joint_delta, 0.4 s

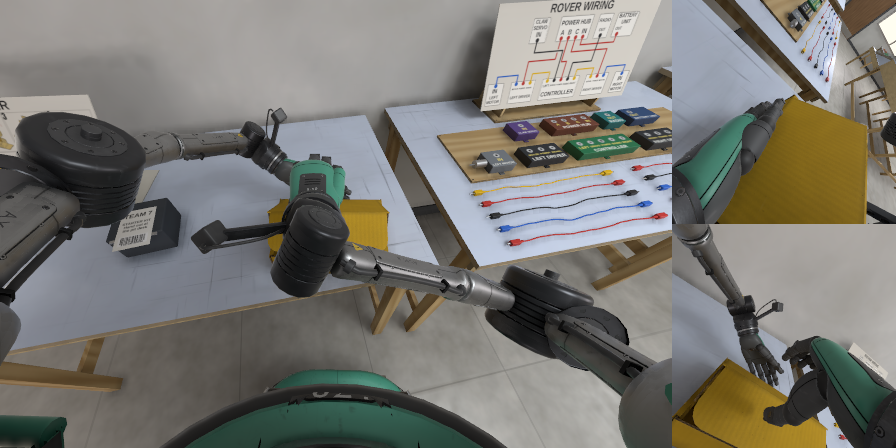R joints 45 14 -70 129 -16 -105 64, 403 54 1004, 43 3 -90, 90 5 43, 76, tips 15 3 124, 21 93 126, 4 95 125, -13 95 121, -28 97 106. L joints 87 17 -126 40 -4 78 165, 491 43 891, -84 -45 -30, -54 69 48, 29, tips 56 -104 74, 27 -144 97, 5 -153 102, -17 -145 97, -40 -123 85. Torso joints 281. Base. Head 1 48. Camera 115 2 1326, 60 2 -80, 2 -100 0

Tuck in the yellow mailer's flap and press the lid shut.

R479506463513464490516485t500511500i500493500m501494500r500490500l500492503 L479508500518495475482499t500500500i500501500r500500500l500500501 B500500500
